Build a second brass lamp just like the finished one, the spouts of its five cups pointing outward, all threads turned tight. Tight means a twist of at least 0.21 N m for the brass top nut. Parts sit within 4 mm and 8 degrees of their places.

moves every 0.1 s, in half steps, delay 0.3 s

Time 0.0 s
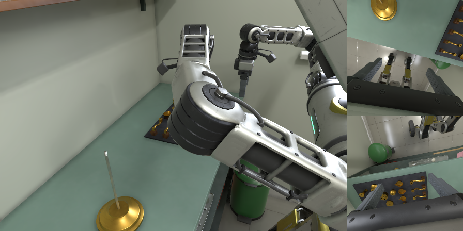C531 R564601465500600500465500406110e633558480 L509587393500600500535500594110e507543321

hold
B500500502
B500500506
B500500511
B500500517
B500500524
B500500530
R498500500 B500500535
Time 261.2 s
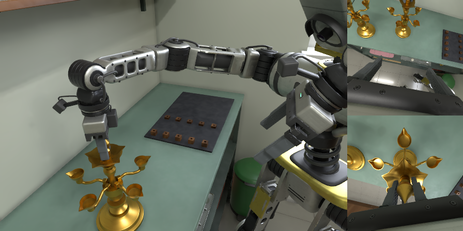C531 R450599370500600500495500600031e495552425 L539573344447582522538500592110e597540267

R496500500500610500500
R496500500500610500500
R498500500500610500500
R498500500500610500500
R498500502500596500500
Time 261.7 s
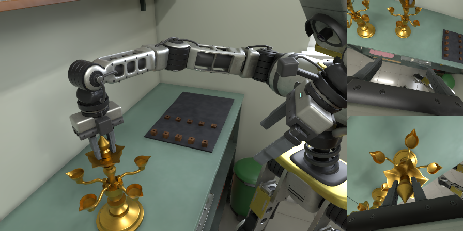C531 R449599370500600500588500548031e496551425 L539573344447582522538500592110e597540267

R498500502500574500500
R498500500500546500500
hold
hold
R498500500500500500510
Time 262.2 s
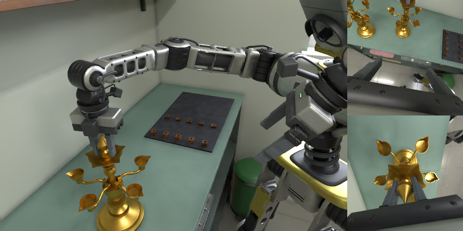C531 R449599370500600500597500476031e496550425 L539573344447582522538500592110e597540267

R498500502500500500509
R500500500
R502500500500486498500
R502500500500464500500
R500502500500434500500
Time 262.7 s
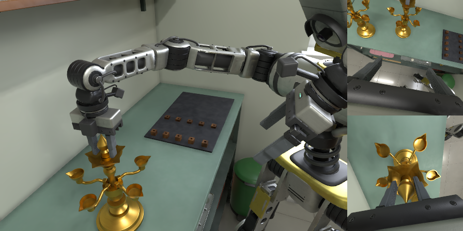C531 R449599370500600500596500472040e496550425 L539573344447582522538500592110e597540267

R500500500500408500500
R500500498500396500500
R500500500500392500500
R500500500500390500500
R500500500500390500500
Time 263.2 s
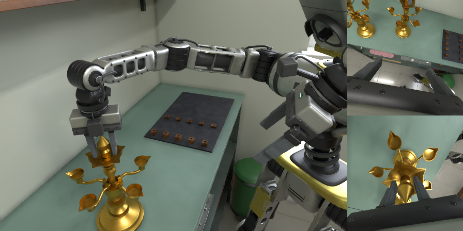C531 R449599370500600500596500527040e496551425 L539573344447582522538500592110e597540267

R500500500500390500500
R500500500500390500500e502496502
R500500500500390500500
R500500500500390500500
R500502500498390500500
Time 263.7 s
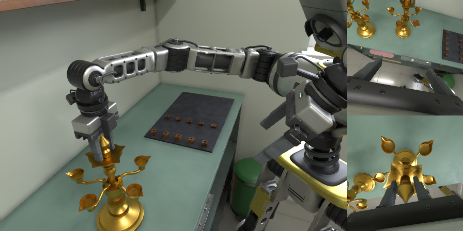C531 R449599370500600500517500599040e495552425 L539573344447582522538500592110e597540267

R500500500498390500500
R500500500500390502500
R500500500500390502500
R500500500500390500500
R500500500500390500500
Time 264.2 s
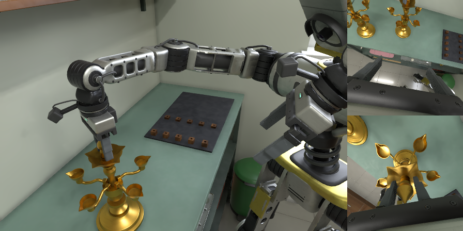C531 R449599370500600500424500565040e495552425 L539573344447582522538500592110e597540267

R500500500500390500500
R500500500500392500500
R498500500500392500500
R500500500500390500500
R500500500500390500500
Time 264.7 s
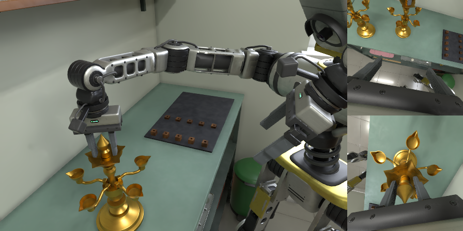C531 R449599370500600500402500479040e495553425 L539573344447582522538500592110e597540267

R500500500500390500500
R500500500500390500500
R500500500500390500500
R500500500500404500500
R500500500500428500500
